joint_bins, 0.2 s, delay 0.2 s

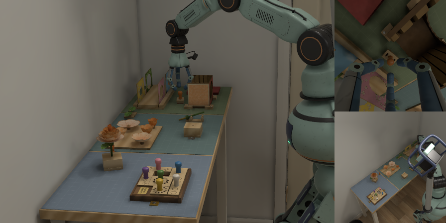R joints 35 57 58 5 59 -145, 523 -379 874, -1 0 -100, -30 95 0, 34, tips 0 -25 146, 22 12 146, -22 13 146. Torso joints 285. Base. Camera 116 1807 1502, 20 -93 -32, -98 -19 -4

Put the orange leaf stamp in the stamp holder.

128 130 128 128 126 128 62 128 128 128 128 128 128 128 128 128 128 128 128 128
